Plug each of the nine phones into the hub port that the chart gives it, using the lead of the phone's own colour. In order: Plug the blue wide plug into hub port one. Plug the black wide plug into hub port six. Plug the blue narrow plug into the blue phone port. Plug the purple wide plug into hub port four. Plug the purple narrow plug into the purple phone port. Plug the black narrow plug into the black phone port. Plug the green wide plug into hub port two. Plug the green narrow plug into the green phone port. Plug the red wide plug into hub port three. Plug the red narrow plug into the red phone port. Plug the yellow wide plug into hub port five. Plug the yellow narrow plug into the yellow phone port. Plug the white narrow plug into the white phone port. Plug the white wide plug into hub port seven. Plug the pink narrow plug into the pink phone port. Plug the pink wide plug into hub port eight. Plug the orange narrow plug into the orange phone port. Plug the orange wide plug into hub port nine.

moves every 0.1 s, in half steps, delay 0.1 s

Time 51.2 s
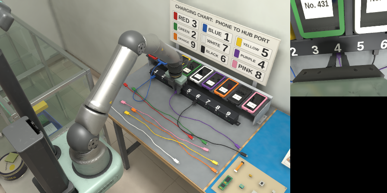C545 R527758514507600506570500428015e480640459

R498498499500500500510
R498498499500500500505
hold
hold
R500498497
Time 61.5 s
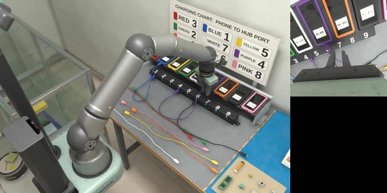C545 R560735484508600504543500410021e488633441

R529506416500556500500
R535508406500556500500
R541510398500554500500
R545514393500554500500
R546516391500552500500
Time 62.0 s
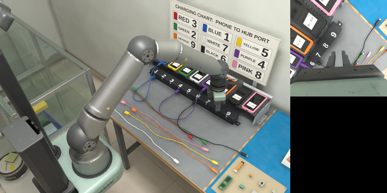C545 R570737459509600500491501400021e490632436

R546520394500552500500
R549524394500552500500
R551526395500550500500
R549530397500550500500
R546536407500544500500
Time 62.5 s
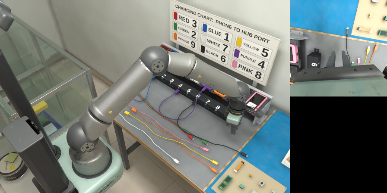C545 R584743429507600496444501417021e500638429

R539540419500532500500
R530540442498518499500
R517538465
R508528486500502500500
R504512495
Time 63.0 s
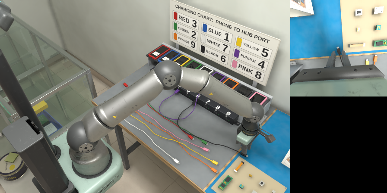C545 R592753413506600494428500431021e510649423

hold
hold
R496508505498492499500
R494516508498486499500
R495520509500484500500
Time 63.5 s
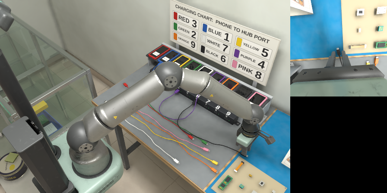C545 R592756413506600494430500428021e511650423

R497522508500482500500
R496524505500486500500
R498522503
R499514502
hold
